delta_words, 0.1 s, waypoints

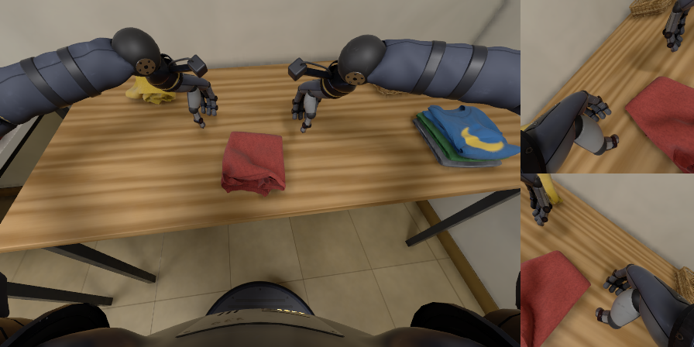R 107 375 431, -13 99 -10, -20 7 98, 39, tips 15 20 124, 21 74 125, 4 74 125, -13 75 122, -27 77 109. L -143 375 447, 10 99 -11, -32 -7 -94, 40, tips 15 -19 124, 21 -75 125, 4 -75 125, -13 -75 122, -28 -77 109. Base. Head 0 55. Camera 492, 0 82 57, 100 0 0

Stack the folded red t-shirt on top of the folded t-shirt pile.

R left 10 down 5 away 5 tipaway 0 open 1t500500500i500499500m500499500r500499500l500500499 L right 10 down 5 away 5 tipaway 0 close 1t500500500i500500500l500500500 E500499
